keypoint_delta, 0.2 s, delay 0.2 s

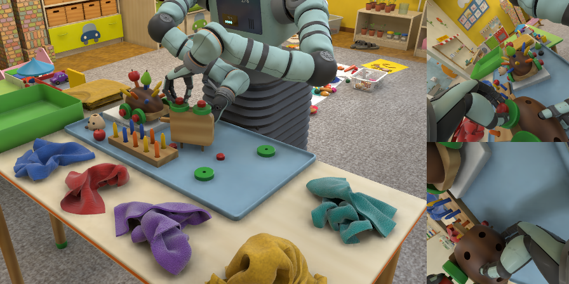R -49 528 1119, -53 -21 -83, -10 98 -18, 34, tips 14 6 104, 14 68 105, 5 38 53. L -96 450 1084, 0 100 8, 96 2 -27, 17, tips 13 -24 104, 20 -54 105, 5 -55 105. Base. Camera 609, 0 47 88, 100 1 0

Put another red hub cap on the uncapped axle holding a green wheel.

R500500500498513497501484502t501530494i501476496m500500500 L502502505483501494511501486t500493498i499505499m500504498 B500500500
